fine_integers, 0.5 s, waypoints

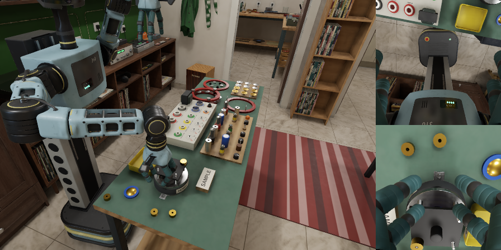R 527 -339 137, 0 0 -100, -100 10 0, 33, tips 19 -25 131, 19 25 131, -19 25 131, -19 -24 131. L 412 0 510, 0 0 -100, 0 -100 0, 112, tips 19 66 131, 19 -66 131, -19 -66 131, -19 66 131. Base. Camera 702 -811 680, -14 82 -56, 98 19 3
52745,-33868,13700,21075,-23264,60,3337,1888,-2474,13059,1857,2483,13090,-1857,2450,13104,-1857,-2409,13074,41185,-16,50998,-31386,3,3,11170,1855,6610,13104,1857,-6608,13104,-1857,-6609,13104,-1857,6614,13101,0,0,0

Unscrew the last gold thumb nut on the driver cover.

57236,-26404,15068,3791,-31170,41,3344,1888,-2480,13056,1857,2490,13084,-1857,2496,13096,-1857,-2418,13068,41204,-16,50994,-31388,3,-11,11170,1855,6610,13104,1857,-6608,13104,-1857,-6609,13104,-1857,6613,13101,2,-1,3
